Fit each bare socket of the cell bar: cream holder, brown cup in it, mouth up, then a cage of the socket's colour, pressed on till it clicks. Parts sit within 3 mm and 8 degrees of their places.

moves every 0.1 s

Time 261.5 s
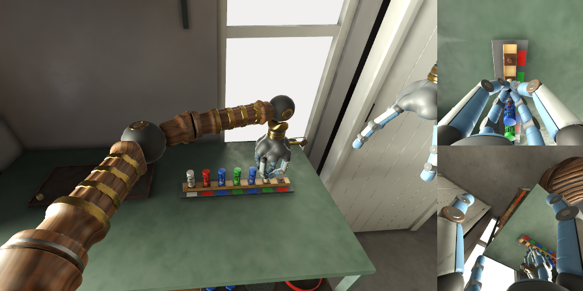C537 R625588363500600500400500510195t500390679i609500679m500609679r391500679e663540268 L549648396500600500576501435006t500512679i513500679m500486679r487500679e453580355

hold
hold
hold
L499500499
L499502498
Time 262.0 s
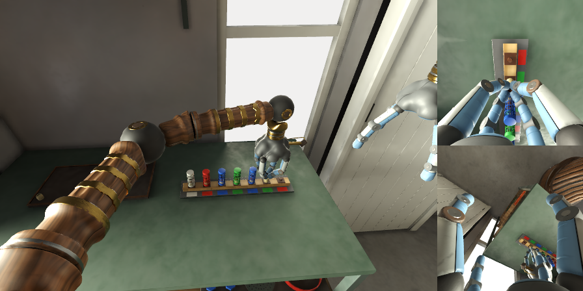C537 R625588363500600500400500510195t500390679i609500679m500609679r391500679e663540268 L549648396500600500576501435006t500512679i513500679m500486679r487500679e452580355

L498503498
L498503499
L499503499
L499502499
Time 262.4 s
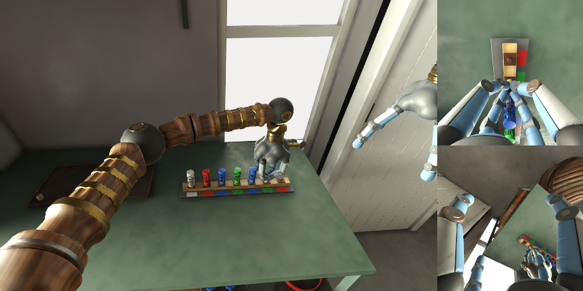C537 R625588363500600500400500510195t500390679i609500679m500609679r391500679e664540268 L549650396500600500576501435006t500512679i513500679m500486679r487500679e452582355

L499502499
L499503499
L499499499
hold
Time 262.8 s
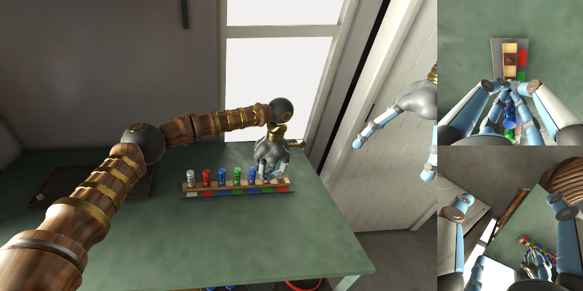C537 R625589363500600500400500510195t500390679i609500679m500609679r391500679e663540268 L549650396500600500576501435006t500512679i513500679m500486679r487500679e452582355

hold
hold
hold
hold
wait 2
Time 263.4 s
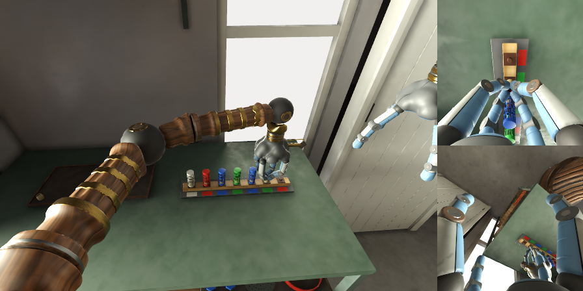C537 R625588363500600500400500510195t500390679i609500679m500609679r391500679e663540268 L549650396500600500576501435006t500512679i513500679m500486679r487500679e452582355

L500500500
hold
L499500498
L498499498i489501494
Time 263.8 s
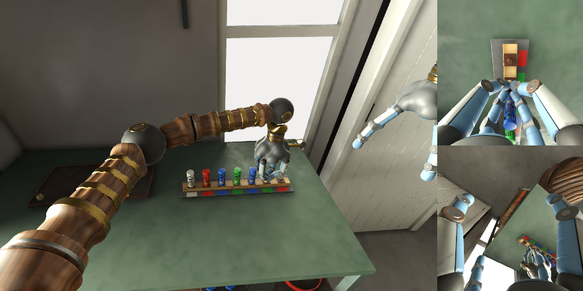C537 R625589363500600500400500510195t500390679i609500679m500609679r391500679e663540268 L549650396500600500576501435006t500512679i513500679m500486679r487500679e453582354

L498499498
L498500498
L499500498
L500501498
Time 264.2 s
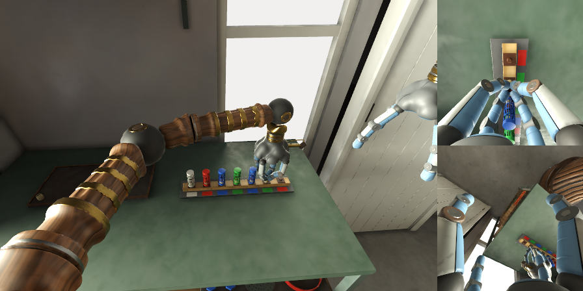C537 R625588363500600500400500510195t500390679i609500679m500609679r391500679e663540268 L549650396500600501576501435006t500512679i513501679m500486679r487500679e452582355

hold
L500500498
L500500498
L500500499
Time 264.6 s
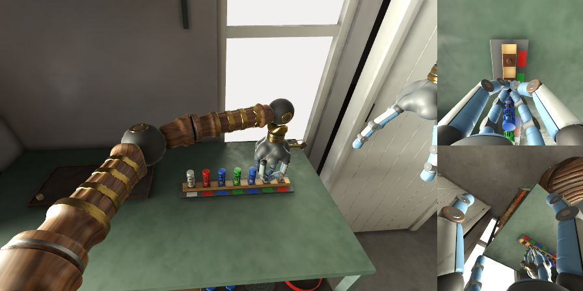C537 R625588363500600500400500510195t500390679i609500679m500609679r391500679e664540268 L549650396500600501576501435006t500512679i513501679m500486679r487500679e453582354

L500501500
hold
L499500500
L498500500
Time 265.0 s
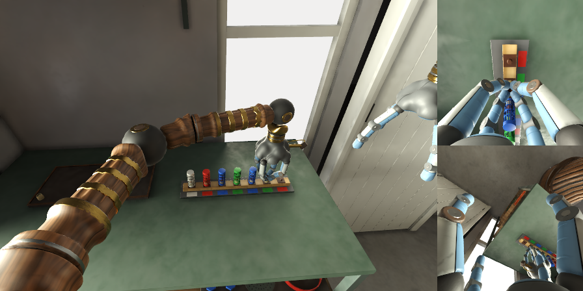C537 R625588363500600500400500510195t500390679i609500679m500609679r391500679e664540268 L549650396499600501576501435006t500512679i513501679m500486679r487500679e453582355

hold
L498500499
L498501498
hold
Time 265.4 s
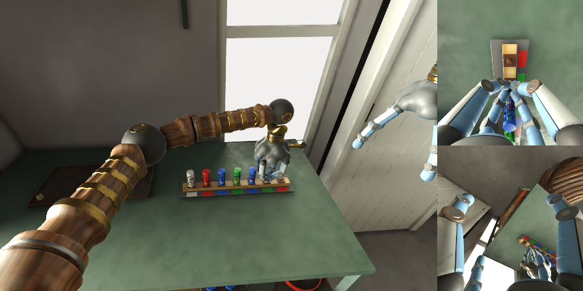C537 R625588363500600500400500510195t500390679i609500679m500609679r391500679e663540268 L549651396500600501576501435006t500512679i513501679m500486679r487500679e453582355

hold
hold
L499499499
hold
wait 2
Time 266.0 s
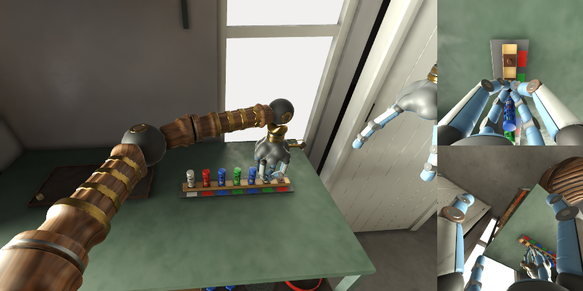C537 R625588363500600500400500510195t500390679i609500679m500609679r391500679e663540268 L549650396500600500576501435006t500512679i513501679m500486679r487500679e453582354

Lt500495497i493500496m500508495r507499496
Lt500499499i499500499m500501499r501500499
Lt500501500i501500500m500499500r499500500
Lt500501500i502500500m500499500r499500500
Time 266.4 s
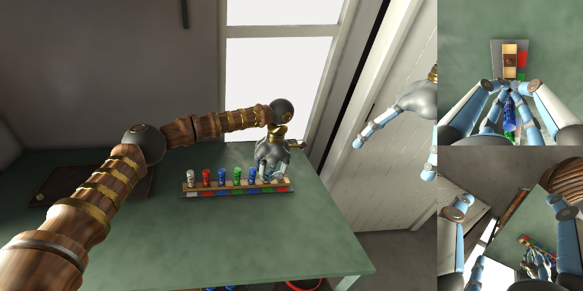C537 R625588363500600500400500510195t500390679i609500679m500609679r391500679e663540268 L549650396500600500576501435009t500513679i514501679m500485679r485500679e453582354

Lt500502500i502500500m500498500r498500500
Lt500503500i503500500m500498500r498500500
Lt500506500i505500500m500495500r495500500
Lm500496500r496500500
Lm500498500
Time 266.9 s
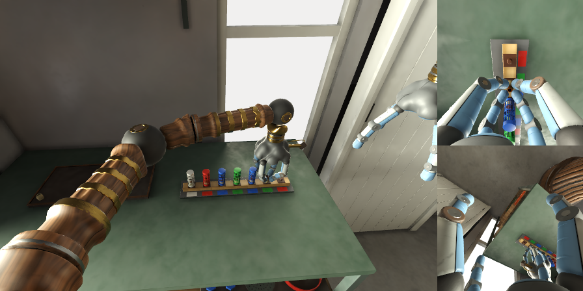C537 R625588363500600500400500510195t500390679i609500679m500609679r391500679e663540268 L549651396500600500576501435019t500519679i519501679m500481679r481500679e453582354

hold
Li500499500
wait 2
L499495499t500504500i504500500m500496500r496500500
L498490499t500509500i510500500m500490500r490500500
L497480499
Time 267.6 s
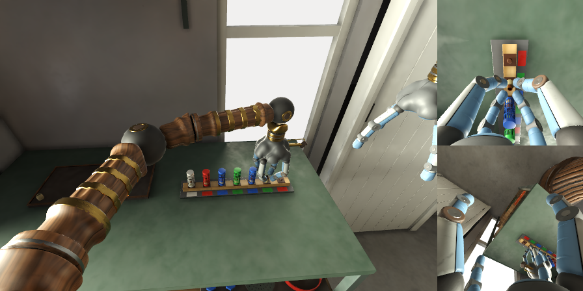C537 R625589363500600500400500510195t500390679i609500679m500609679r391500679e663540268 L549649396500600501576501435027t500524679i523500679m500477679r477500679e453582354

L495471499
L490461500e498480502
L483456501e491476502
L471459503e480479502
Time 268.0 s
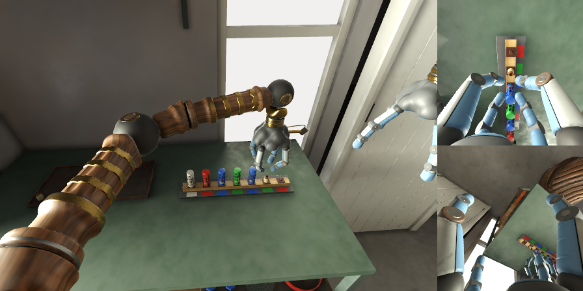C537 R625588363500600500400500510195t500390679i609500679m500609679r391500679e663540268 L545633396500600501576501435039t500529679i529500679m500471679r470500679e449573355

L459467504
L452478505
L447489506e460500498
L445497507e458502496
